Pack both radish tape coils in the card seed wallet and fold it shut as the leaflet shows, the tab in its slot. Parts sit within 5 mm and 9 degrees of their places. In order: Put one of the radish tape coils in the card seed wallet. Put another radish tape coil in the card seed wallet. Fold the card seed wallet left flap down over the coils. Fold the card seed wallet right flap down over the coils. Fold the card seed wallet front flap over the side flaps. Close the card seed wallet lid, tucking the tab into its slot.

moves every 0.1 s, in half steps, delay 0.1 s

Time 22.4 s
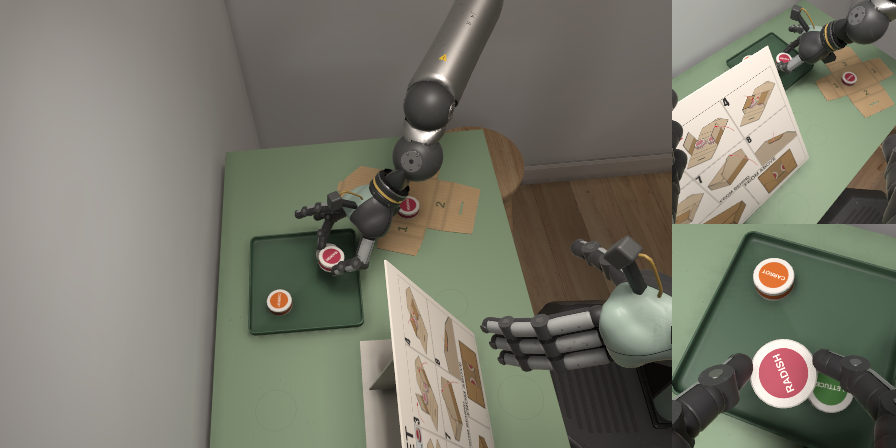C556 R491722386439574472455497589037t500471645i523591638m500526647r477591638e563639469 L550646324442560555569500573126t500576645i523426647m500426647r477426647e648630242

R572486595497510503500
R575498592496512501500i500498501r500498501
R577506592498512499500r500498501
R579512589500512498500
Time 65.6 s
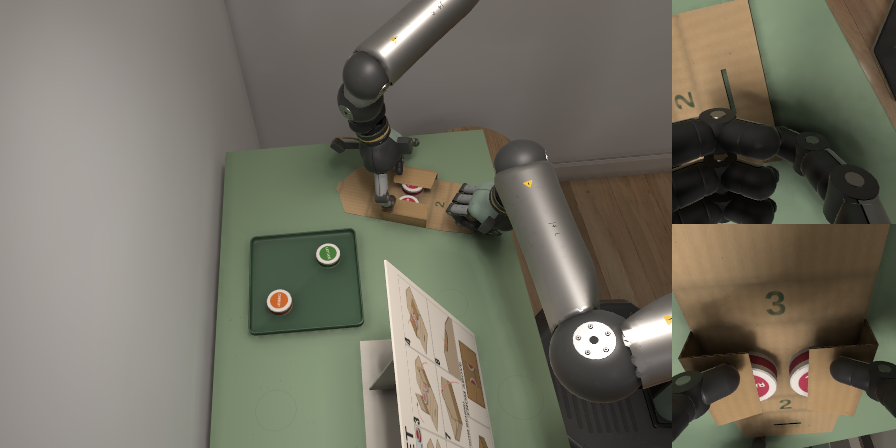C556 R520735430528596495524498597055t500464633i523603629m500536636r477603629e561631461 L555738408485594531581529450000t500499644i523489608m500489608r477489608e567663314

L500490500
L504488499
L510494498t500499499
Rm500501500 L514502497t500498498
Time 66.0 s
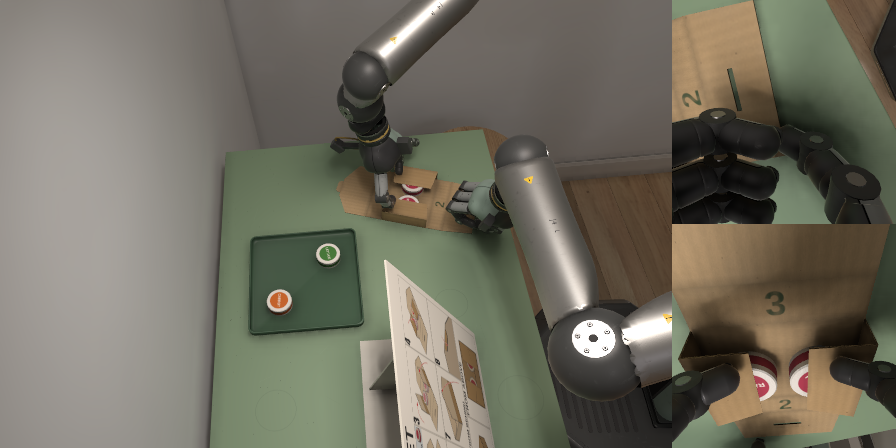C556 R520735430528596495524498597054t500464633i523603629m500536636r477603629e561631461 L555736408485594530581529450000t500503647i523489608m500489608r477489608e566662314

L512512497t500497499
Rm500502501 L506514499
L498510500t500499500
L492506502
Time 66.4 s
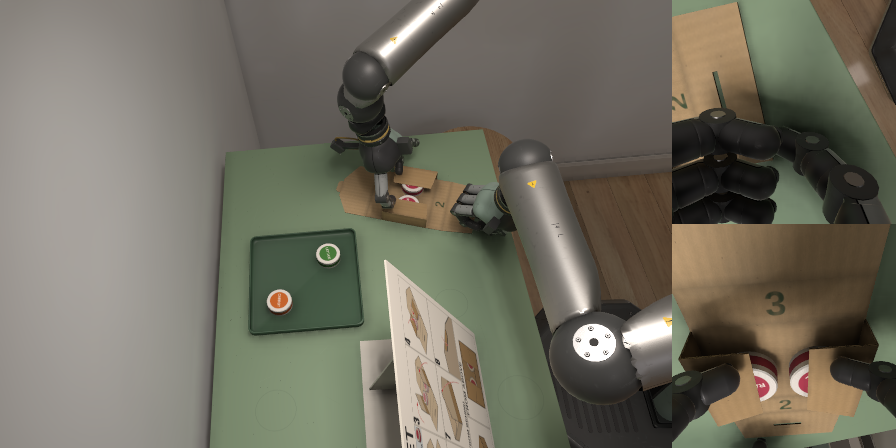C556 R520735430528596495524498597055t500464633i523603629m500536635r477603629e561631461 L557738408485594530581529450000t500499645i523489608m500489608r477489608e567663313

L488504503
Rt500499501 L488502503t500503501
L492496502
L496488501t500503502
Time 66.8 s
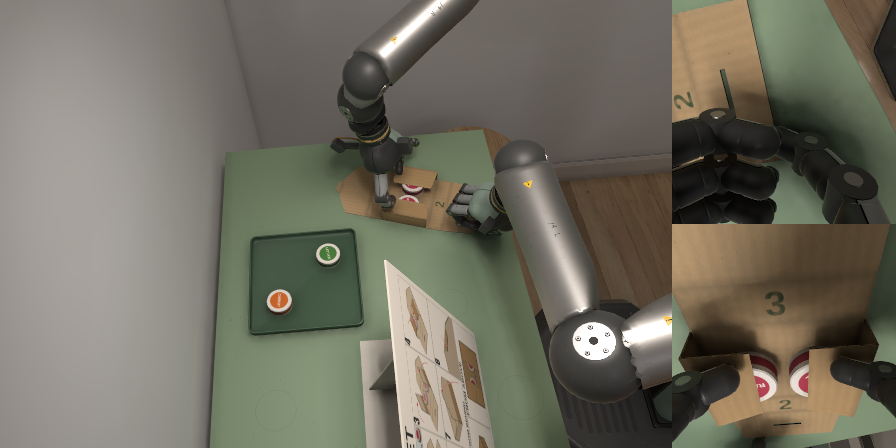C556 R520735430528596495524498597055t500464633i523603629m500536635r477603629e561631461 L555738408485594530581529450000t500499644i523489608m500489608r477489608e567663314

L496474501502500500500t500502501
L494460501503500497500
L485450504503500497500e489466499
Rm500502502 L477446506503500497500t500499500e485450500
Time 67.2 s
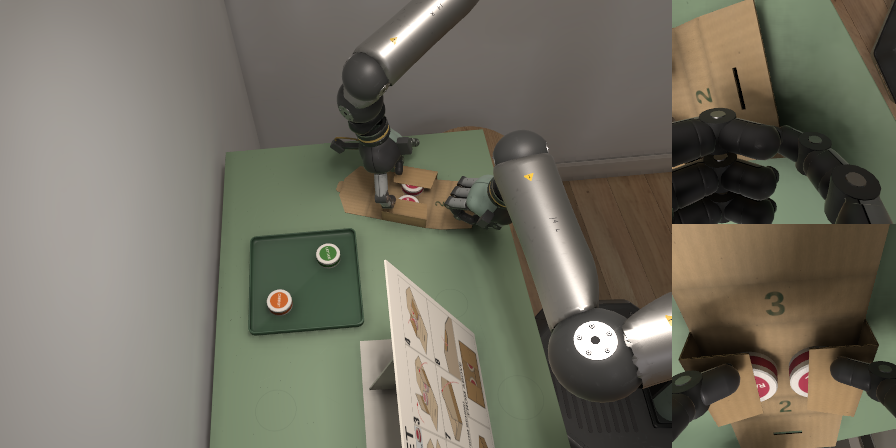C556 R520735430528596496524497597054t500464632i523603629m500536635r477603629e561631461 L554732409486594532582529450000t500502646i523489608m500489608r477489608e566661313

L467450508505500497500t500498499e486446495
Rt500499501 L459458510507500494500e491460496
L451466511507500494500
L447476512507500494500t500497499
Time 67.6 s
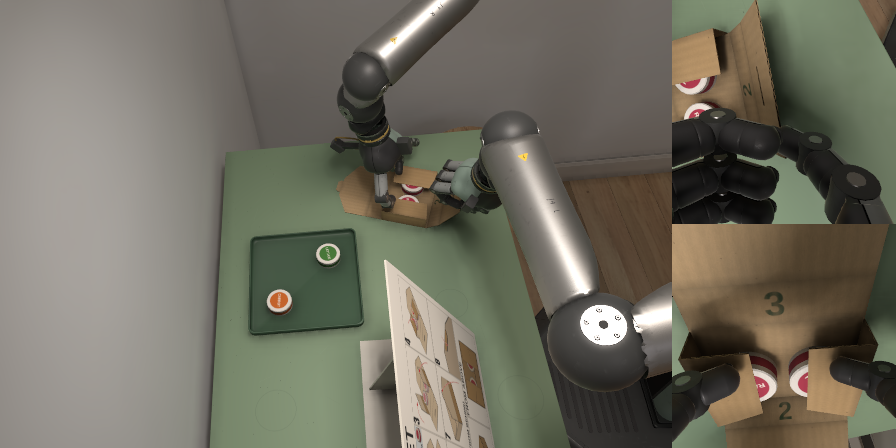C556 R520735430528596496525497597054t500464633i523603629m500536636r477603629e561631461 L546721410489593536583528451000t500501646i523489608m500489608r477489608e564650312

L445488512511496493500
L449502509514492492500
L460512504514490492500
Rt500499500 L473520501514490492500e513538484
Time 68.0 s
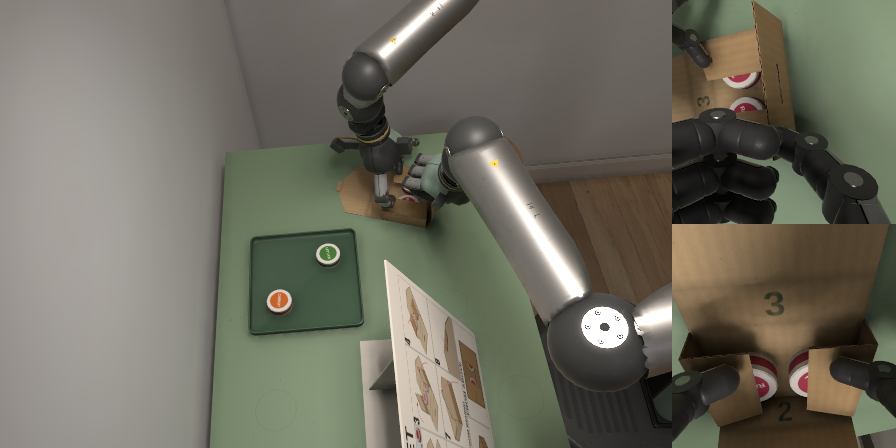C556 R520735430528596496524497597054t500464632i523603629m500536636r477603629e561631461 L535719413493590543586528457000t500499645i523489608m500489608r477489608e564650312

L482520501515490494500
L485522500515490494500t500501500
Rm500503502 L489520499514490497500
L493518498512492499500
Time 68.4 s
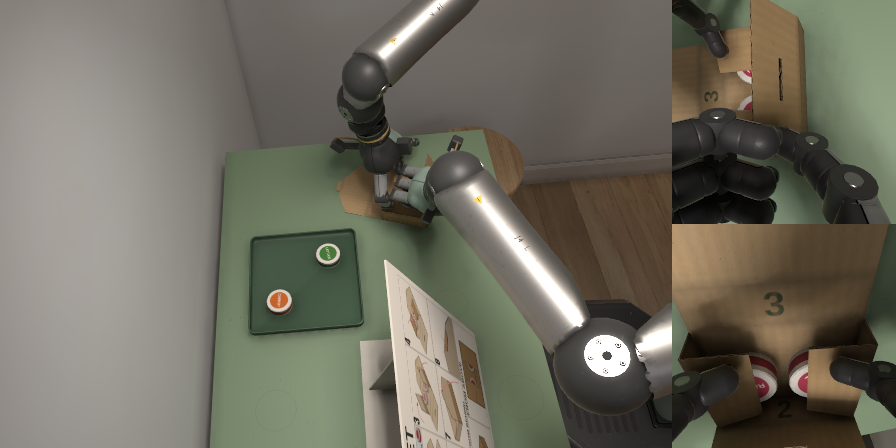C556 R520735430528596496525497597054t500464632i523603629m500536636r477603629e561631461 L531724413494585552590527466000t500499645i523489608m500489608r477489608e566657309

L495518497510494499500
L498518499510494499500
L496516499509494502500
L498514500507496502500t500501501
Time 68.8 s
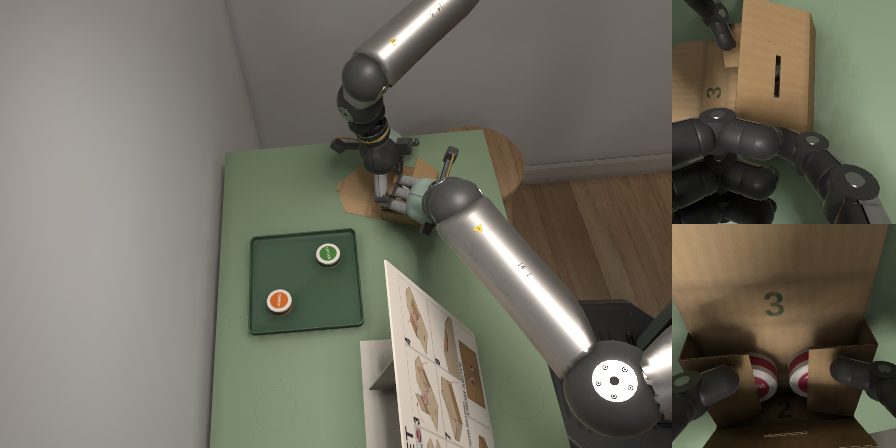C556 R520735430528596496524496597054t500464632i523603629m500536636r477603629e561631461 L530727412491581559592529473000t500499644i523489608m500489608r477489608e569663304

Rt500500501 L499512502506498500500
L499512502506498500500t500502501
Rm500504502 L500510502
L502508501
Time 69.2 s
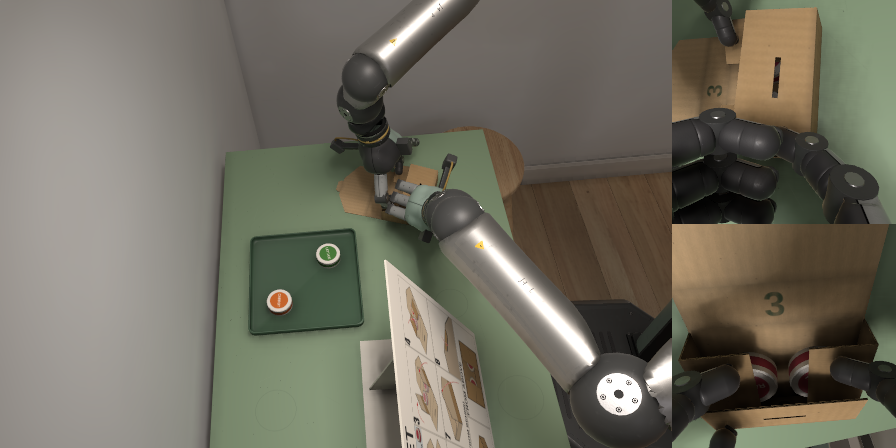C556 R520735430528596496524496597054t500464632i523603629m500536636r477603629e561631461 L529730413489578562592532476000t500499644i523489608m500489608r477489608e571666302

L506506500
Rm500503502 L508504500t500503502
L506504499
L502508500t500504502
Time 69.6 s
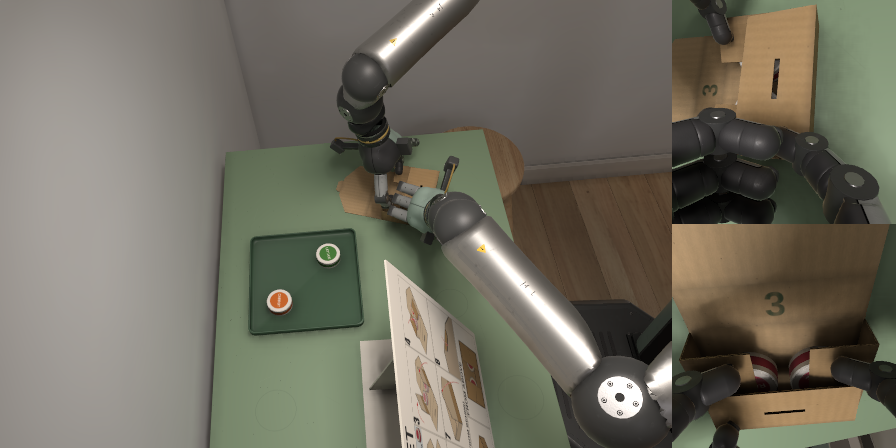C556 R520735430528596496524497597054t500464632i523603629m500536636r477603629e561631461 L530731413489578562592532476000t500499644i523489608m500489608r477489608e572667302

hold
Rt500499500
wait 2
R501502504 L500508502t500505503
R497496503 L500510502
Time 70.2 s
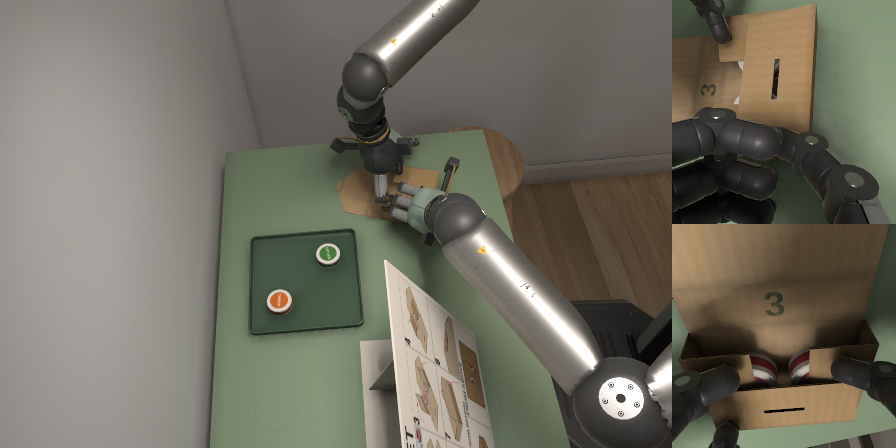C556 R520735430528596497525496597055t500464632i523603629m500536636r477603629e561631461 L530731412489577562592532476000t500499644i523489608m500489608r477489608e572667302

R484488508t500499501 L502512500
R469482516498500500500t500501499m500499498 L502510500t500507504
R456484522497494503500t500502500m500496499r500499501
R451492525498488507500t500503500i500495504m500493499r500494505 Lt500509504
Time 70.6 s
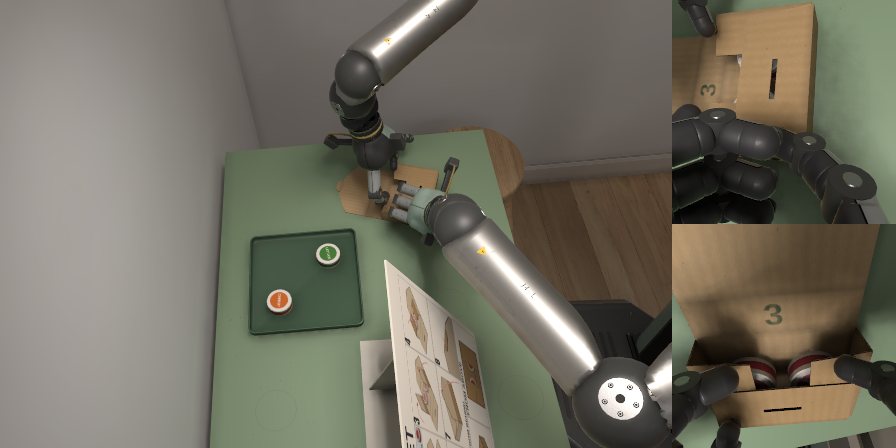C556 R516733432528596496525497597057t500463632i523603629m500538637r477603629e560631457 L530731413489577562592532476000t500497644i523489608m500489608r477489608e572668302

R452498521498476515500t500500499i500500499m500498498r500499500
R459506517495462522500t500500501i500501500m500498499r500501499 Lt500510505
R465510515494454526500t500501501i500498502m500497499r500498502
R470514512494452526500t500502500r500496503 Lt500510505
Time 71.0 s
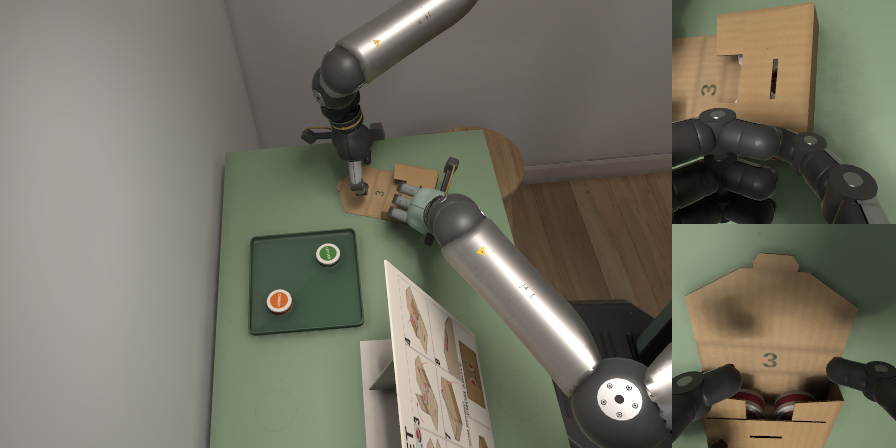C556 R505733436519598497506502600051t500465632i523601630m500533635r477601631e560631454 L530731413489577563592532477000t500498644i523489608m500489608r477489608e572668302

R477516508496460524500t500500501i500501499m500500499r500501499 Lt500511505
R483520504497470519500t500499499i500503497m500503498r500504497
R488516503497482511500m500503499 Lt500512505
R497514503499492504500
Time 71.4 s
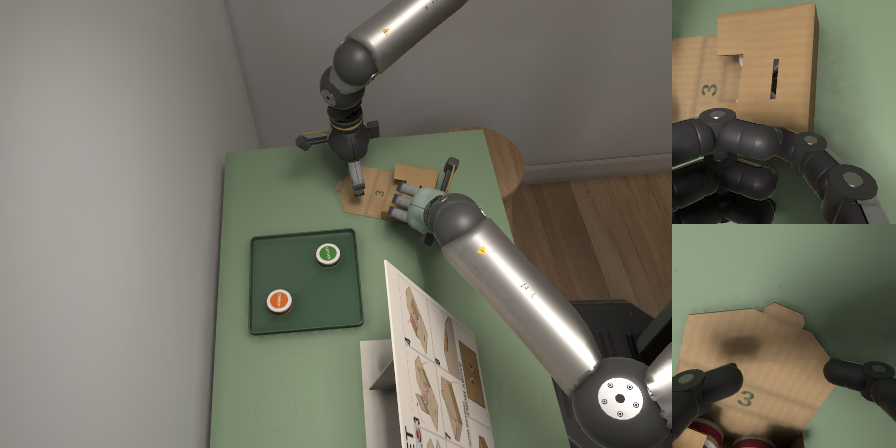C556 R499737438503600497476504597049t500466632i523601630m500532634r477601630e561628462 L530731413489577563592532477000t500498644i523489608m500489608r477489608e572668302

R500506500t500499500
Lt500512505
hold
Lt500513506
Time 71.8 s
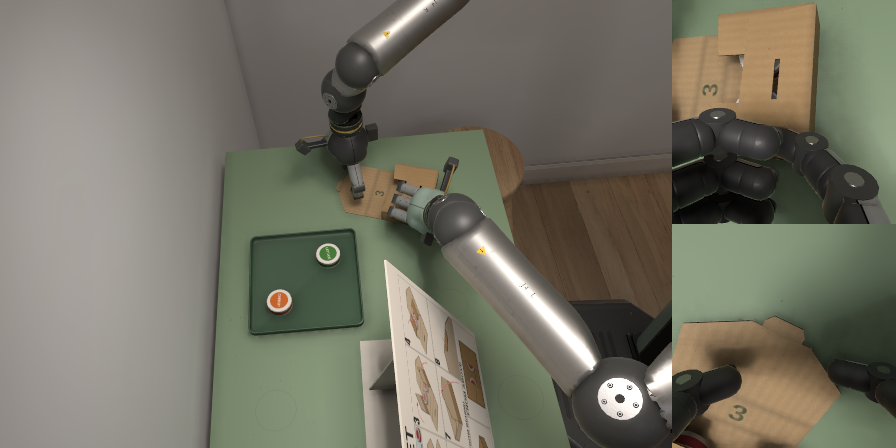C556 R498739438501600497472504596051t500465631i523602629m500534633r477603629e561629462 L530731413489577563592532477000t500499644i523489608m500489608r477489608e572668302

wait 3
R504498501
Lt500513506
hold
hold
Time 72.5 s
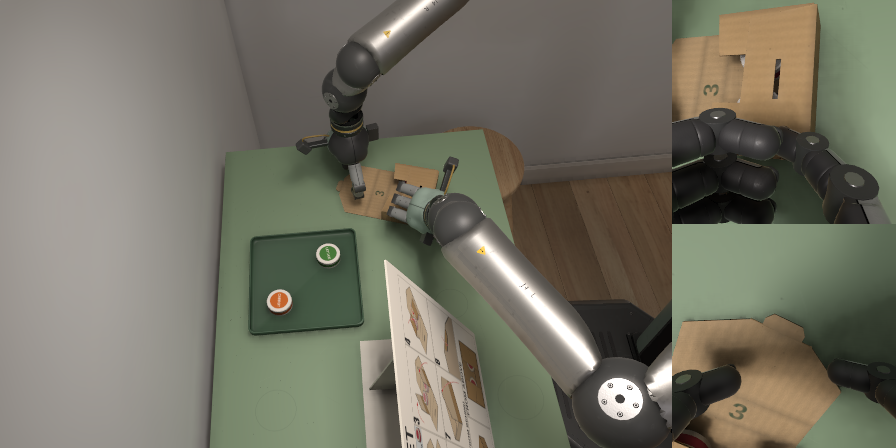C556 R498739438501600497472504596051t500465631i523602629m500534633r477603629e561629463 L529731413489577563592532477000t500499645i523489608m500489608r477489608e572667301

R505506503496502501500
R506514507496504499500 Lt500514505
R506518507496502499500
R502514501
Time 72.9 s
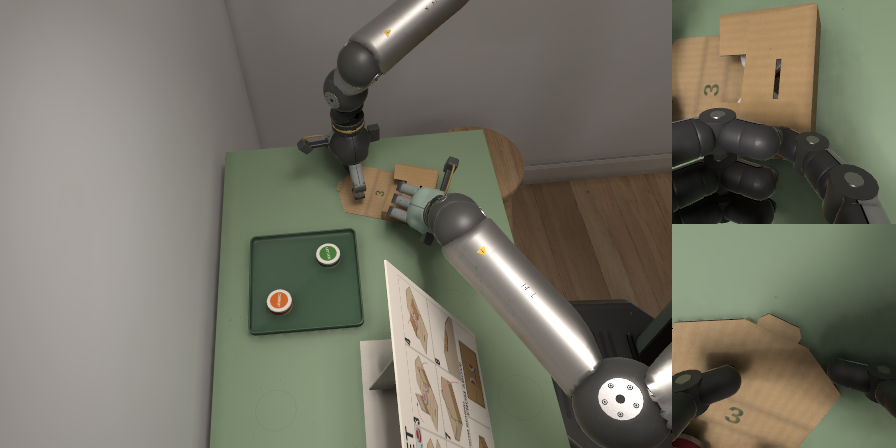C556 R499741439502600494474506596051t500465631i523602629m500534633r477603629e561630464 L529731413489577563592532477000t500500645i523489608m500489608r477489608e572667301

R502508501
Rr500499501 Lt500513506
hold
hold
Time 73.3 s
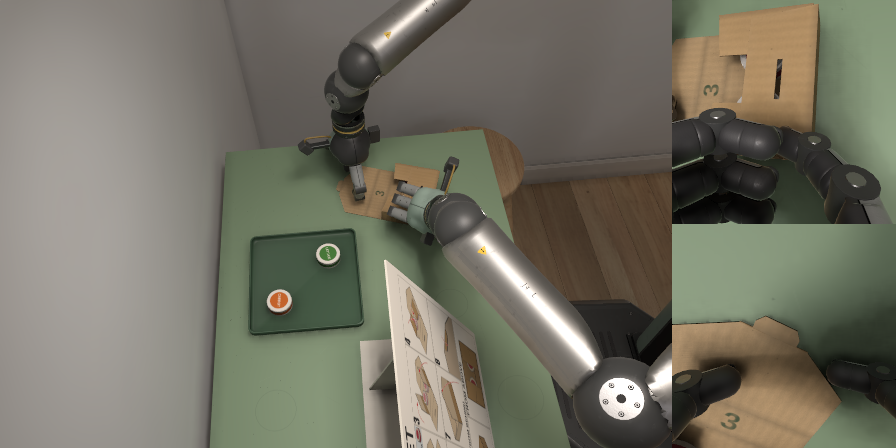C556 R499742439501600494474506596051t500465631i523602629m500533632r477603629e562631464 L530731413489577563592532477000t500500645i523489608m500489608r477489608e572667302

R505502497m500502502
R506500492
R510500489r500500499
R512502489
R509498494
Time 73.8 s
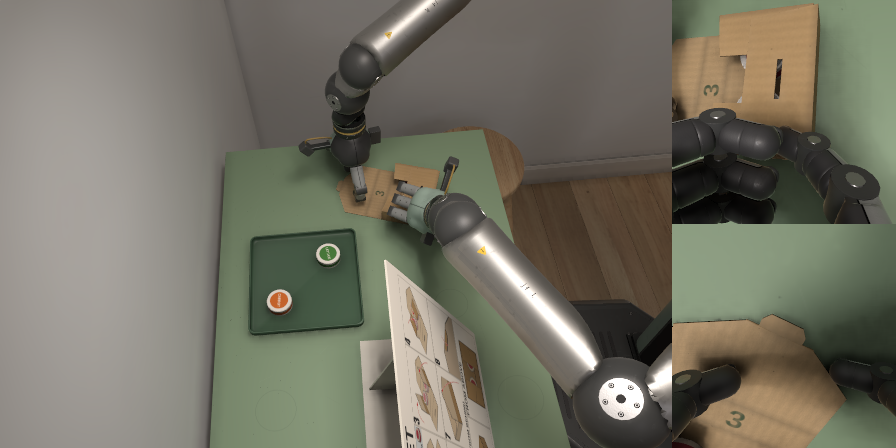C556 R499742438501600494474506596053t500465631i523602629m500535633r477602630e562631465 L530731413489577563592532477000t500500645i523489608m500489608r477489608e572667301

R504492499r500502498
R504488501r500503497
R502486501m500498500r500503498 Lt500512505
R498494507
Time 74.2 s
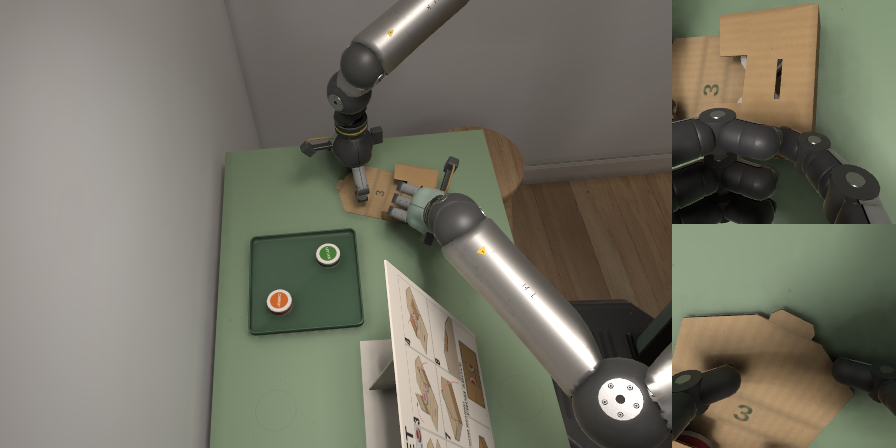C556 R500740437501600494474506596054t500465632i523602629m500536634r477599632e562630465 L530731413489577563592532477000t500500645i523489608m500489608r477489608e572667301

R493502512m500497500r500503497
R492510510m500498499
R497514503m500499499
R503510497m500500499
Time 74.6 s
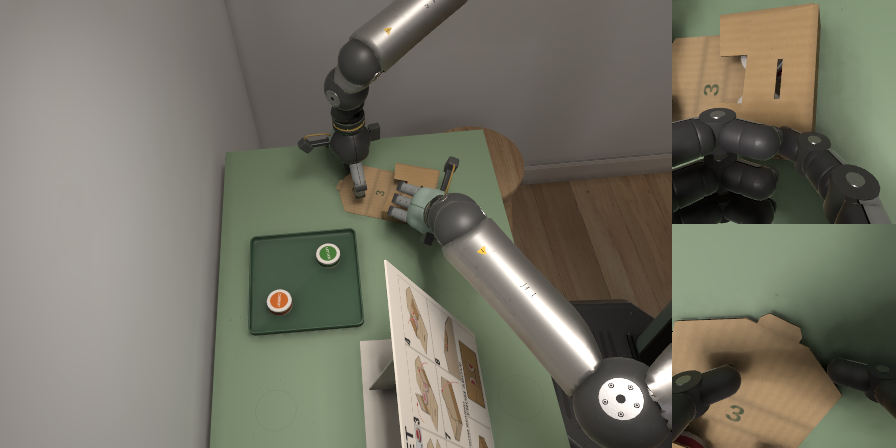C556 R499741439501600494474507596051t500465632i523602629m500534634r477602630e562630465 L530731413489577563592532477000t500500645i523489608m500489608r477489608e572667301

R507502494
R510502491 Lt500511505
R510500491m500501501
R507494496495500497500
